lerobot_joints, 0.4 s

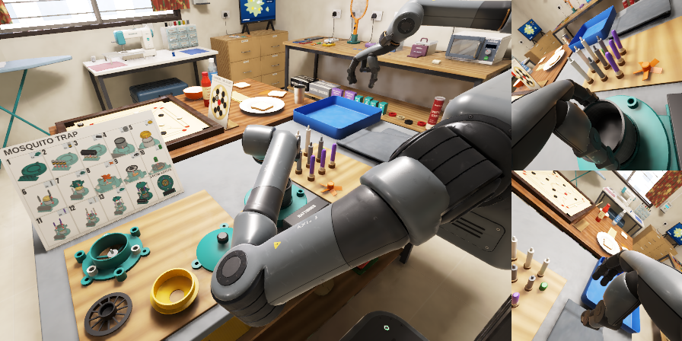R joints 82 101 -72 107 -89 59 -151, 550 -301 303, 0 0 -100, 100 0 0, 56, tips 16 10 123, 27 83 124, 6 83 125, -13 40 66. L joints 22 56 -32 125 60 -64 4, 504 127 97, -3 -3 -100, -64 77 0, 96, tips 17 12 122, 29 -101 125, 6 -102 125, -17 -96 121. Torso joints 604. Base. Camera -22 574 598, 68 -48 -55, -60 -80 -4
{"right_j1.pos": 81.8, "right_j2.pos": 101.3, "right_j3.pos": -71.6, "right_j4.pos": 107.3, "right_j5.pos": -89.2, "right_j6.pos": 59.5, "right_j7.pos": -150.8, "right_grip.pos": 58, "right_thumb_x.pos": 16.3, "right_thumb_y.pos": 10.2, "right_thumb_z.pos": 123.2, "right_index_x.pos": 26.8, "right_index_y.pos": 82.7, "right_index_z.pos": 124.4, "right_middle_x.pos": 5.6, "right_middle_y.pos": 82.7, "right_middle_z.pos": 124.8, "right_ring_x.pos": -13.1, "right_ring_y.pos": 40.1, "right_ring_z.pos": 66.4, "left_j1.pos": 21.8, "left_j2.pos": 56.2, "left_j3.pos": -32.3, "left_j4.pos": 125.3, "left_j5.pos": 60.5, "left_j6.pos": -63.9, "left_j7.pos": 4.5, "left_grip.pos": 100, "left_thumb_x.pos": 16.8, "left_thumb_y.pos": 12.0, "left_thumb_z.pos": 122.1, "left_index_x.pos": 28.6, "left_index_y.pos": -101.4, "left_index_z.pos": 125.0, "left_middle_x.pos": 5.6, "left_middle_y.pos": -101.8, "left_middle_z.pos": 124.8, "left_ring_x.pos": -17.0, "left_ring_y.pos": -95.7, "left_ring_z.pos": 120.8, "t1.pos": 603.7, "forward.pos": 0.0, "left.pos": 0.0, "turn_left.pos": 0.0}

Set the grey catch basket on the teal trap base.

{"right_j1.pos": 81.8, "right_j2.pos": 101.4, "right_j3.pos": -71.6, "right_j4.pos": 107.3, "right_j5.pos": -89.2, "right_j6.pos": 59.5, "right_j7.pos": -150.8, "right_grip.pos": 58, "right_thumb_x.pos": 16.4, "right_thumb_y.pos": 10.3, "right_thumb_z.pos": 123.2, "right_index_x.pos": 27.2, "right_index_y.pos": 83.7, "right_index_z.pos": 124.4, "right_middle_x.pos": 5.6, "right_middle_y.pos": 83.7, "right_middle_z.pos": 124.8, "right_ring_x.pos": -13.4, "right_ring_y.pos": 40.9, "right_ring_z.pos": 65.7, "left_j1.pos": 21.8, "left_j2.pos": 56.3, "left_j3.pos": -32.1, "left_j4.pos": 125.5, "left_j5.pos": 60.7, "left_j6.pos": -64.1, "left_j7.pos": 4.6, "left_grip.pos": 100, "left_thumb_x.pos": 16.5, "left_thumb_y.pos": 15.2, "left_thumb_z.pos": 120.4, "left_index_x.pos": 28.5, "left_index_y.pos": -103.8, "left_index_z.pos": 124.2, "left_middle_x.pos": 5.6, "left_middle_y.pos": -104.7, "left_middle_z.pos": 124.8, "left_ring_x.pos": -17.0, "left_ring_y.pos": -98.8, "left_ring_z.pos": 120.8, "t1.pos": 603.6, "forward.pos": 0.0, "left.pos": 0.0, "turn_left.pos": 0.0}
